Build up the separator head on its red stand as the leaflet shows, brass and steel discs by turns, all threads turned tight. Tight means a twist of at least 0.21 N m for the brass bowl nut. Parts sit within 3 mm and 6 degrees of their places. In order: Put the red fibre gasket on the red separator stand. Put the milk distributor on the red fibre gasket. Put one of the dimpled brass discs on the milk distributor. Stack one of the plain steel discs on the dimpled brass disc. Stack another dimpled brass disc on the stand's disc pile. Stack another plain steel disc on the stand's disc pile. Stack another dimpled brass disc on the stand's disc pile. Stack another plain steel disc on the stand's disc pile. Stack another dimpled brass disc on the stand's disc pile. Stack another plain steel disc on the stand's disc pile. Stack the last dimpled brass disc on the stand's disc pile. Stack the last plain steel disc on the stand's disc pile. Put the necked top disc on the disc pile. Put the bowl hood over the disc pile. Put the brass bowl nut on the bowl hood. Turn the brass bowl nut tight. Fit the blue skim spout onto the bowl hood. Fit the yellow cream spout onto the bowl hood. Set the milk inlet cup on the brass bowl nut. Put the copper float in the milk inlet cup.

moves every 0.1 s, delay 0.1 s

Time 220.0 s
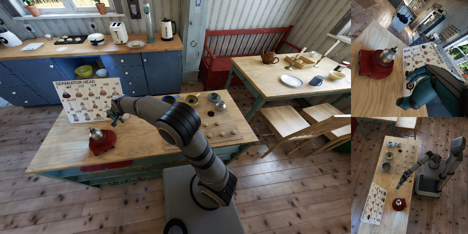C552 R422631349500600509411496546045t512510604i520568606m506568605e506557290 E492552

R571506525499512500500
R570506525498512500500
R571506526498512500500
R570507526499512500500
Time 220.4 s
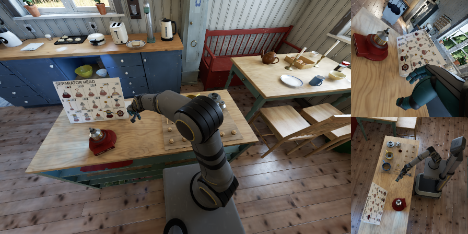C552 R444633356501600509418495557045t512510604i520568606m506568605e516551289 E492552

R571507526499512500500
R571508525499512500500
R570508525499512500500
R570508526499512500500
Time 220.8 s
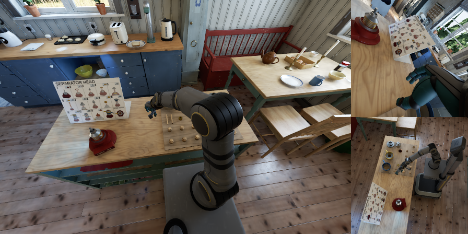C552 R469636365501600507428496569045t512510604i520568606m506568605e525549290 E492552

R570508526499512500500
R571508526499512501500
R570509525499512501500
R570508525499512501500
